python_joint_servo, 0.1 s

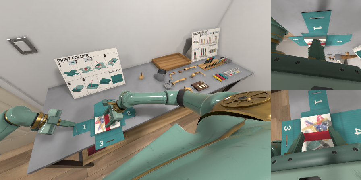R joints 39 34 -63 108 74 -58 171, 409 -12 49, 16 68 -71, 98 -18 5, 68. L joints 64 42 -75 80 -95 84 -121, 469 155 74, -23 -61 -76, 86 -49 13, 0. Torso joints 348. Base. Camera 128 -42 581, 55 -35 -76, -54 -84 0
right.servo_j([0.683, 0.602, -1.104, 1.885, 1.290, -1.012, 2.985])
right.gripper.move(0.068)
left.servo_j([1.118, 0.730, -1.310, 1.393, -1.661, 1.468, -2.111])
left.gripper.move(0.000)
torso.move(0.348)
base.move(0.000, 0.000, 0.000)

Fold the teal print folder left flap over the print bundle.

right.servo_j([0.783, 0.609, -1.155, 1.908, 1.378, -1.165, 2.971])
right.gripper.move(0.033)
left.servo_j([1.163, 0.722, -1.362, 1.423, -1.740, 1.478, -2.170])
